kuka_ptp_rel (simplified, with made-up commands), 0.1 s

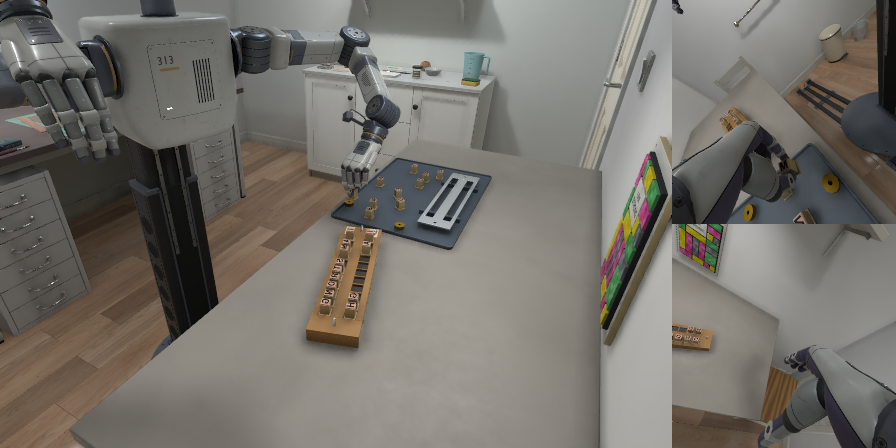R joints 99 74 -63 119 -97 93 -137, 469 -328 1261, 0 0 -100, 100 0 0, 96, tips 15 -12 123, 21 106 124, 4 106 125, -13 107 122, -28 104 102. L joints 77 83 -102 116 114 -48 -69, 374 299 938, 0 0 -100, -10 99 0, 6, tips 15 -32 124, 16 -59 125, 7 -45 63, -10 -43 56, -22 -42 51. Torso joints 771. Base. Camera 1046 -487 1434, -59 63 -50, 73 69 1

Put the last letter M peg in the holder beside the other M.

R: PTP_REL {A1 -0.04, A2 -0.07, A3 -0.04, A4 -0.11, A5 -0.06, A6 -0.03, A7 -0.04}
L: PTP_REL {A1 2.31, A2 -2.83, A3 -0.22, A4 -1.47, A5 1.42, A6 -2.53, A7 -1.09}
L: GRIP(0.0)
